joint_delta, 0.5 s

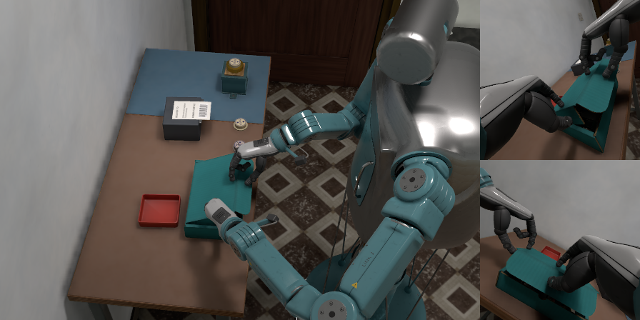R joints 13 4 -43 122 -17 -72 46, 437 16 976, 31 33 -89, 94 1 33, 14, tips 15 26 125, 15 68 126, 6 43 74. L joints 56 55 -74 107 68 -23 14, 479 127 954, 7 -41 -91, -76 57 -31, 14, tips 15 -26 125, 16 -66 125, 6 -44 74. Torso joints 369. Base. Camera 349 962 2213, 6 -63 -77, -100 -9 0

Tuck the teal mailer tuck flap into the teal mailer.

R540513497490557451519501t500500500i500500500m500500499 L625416457397691397212501t500500500i499499500m500500500 B500500500
